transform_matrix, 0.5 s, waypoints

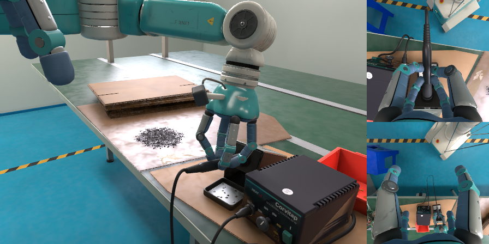R 418 20 294, 0 0 -100, 0 100 0, 126, tips 0 -73 123, 72 0 123, 0 72 123, -72 0 123. L 585 291 91, -13 -20 -97, -98 -14 16, 19, tips 0 14 122, 18 0 122, 0 -19 122, -15 0 122. Camera 588 -123 325, -15 91 -38, 99 17 2
right matrix: -1.000 -0.001 -0.002 0.418 -0.001 1.000 0.000 0.020 0.002 0.000 -1.000 0.294; gripper: 0.126; thumb: 0.000 -0.073 0.123; index: 0.072 0.000 0.123; middle: 0.000 0.072 0.123; ring: -0.072 0.000 0.123
left matrix: 0.167 -0.977 -0.132 0.585 -0.970 -0.139 -0.199 0.291 0.176 0.161 -0.971 0.091; gripper: 0.019; thumb: 0.000 0.014 0.122; index: 0.018 0.000 0.122; middle: 0.000 -0.019 0.122; ring: -0.015 0.000 0.122

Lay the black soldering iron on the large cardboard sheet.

right matrix: -1.000 -0.001 -0.001 0.418 -0.001 1.000 0.000 0.020 0.001 0.000 -1.000 0.294
left matrix: 0.167 -0.977 -0.132 0.556 -0.970 -0.139 -0.199 0.252 0.176 0.161 -0.971 0.103; gripper: 0.005; thumb: 0.000 -0.005 0.111; index: -0.009 0.000 0.106; middle: 0.000 0.007 0.106; ring: 0.010 0.000 0.105
